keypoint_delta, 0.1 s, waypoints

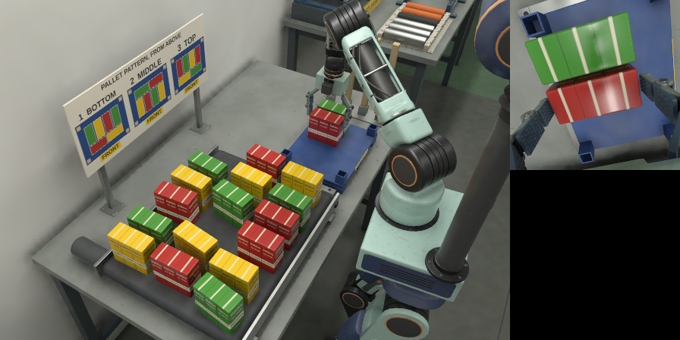R 254 1002 1318, 0 100 0, 86 0 -51, 124. Base. Camera 1065, 0 69 73, 100 0 0

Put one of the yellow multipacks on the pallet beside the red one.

R498478499502501500502499500 B500500500
